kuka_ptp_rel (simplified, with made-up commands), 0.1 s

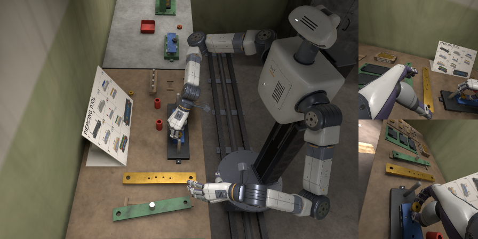R joints 65 40 -84 109 48 -55 36, 521 -62 97, 0 0 -100, 77 64 0, 21, tips 16 29 124, 23 66 125, 6 64 125, -10 43 56, -22 42 51. L joints 9 39 9 115 72 -70 38, 519 252 229, 7 -77 -64, -100 -9 0, 96, tips 15 12 123, 21 -106 124, 4 -106 125, -13 -107 122, -28 -104 102. Torso joints 734. Base. Camera 788 676 1219, -21 -58 -79, -96 28 4

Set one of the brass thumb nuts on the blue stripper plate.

R: PTP_REL {A1 0.59, A2 -0.07, A3 -0.88, A4 -0.03, A5 -0.08, A6 0.39, A7 0.57}
R: GRIP(6.0)
L: PTP_REL {A1 0.17, A2 0.09, A3 0.02, A4 0.06, A5 0.06, A6 -0.14, A7 0.18}
SET_torso({t1 -1.6})
